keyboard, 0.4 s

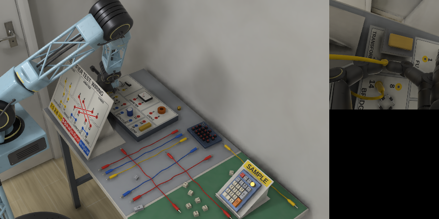R -296 1303 1632, -24 85 47, 69 -20 70, 4, tips 0 -14 158, 30 108 170, 0 13 160, -30 106 171. Base. Camera 1358, 0 65 76, 100 -1 0

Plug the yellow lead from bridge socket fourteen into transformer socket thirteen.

> f7 w1 x4 ring 0 -4 2
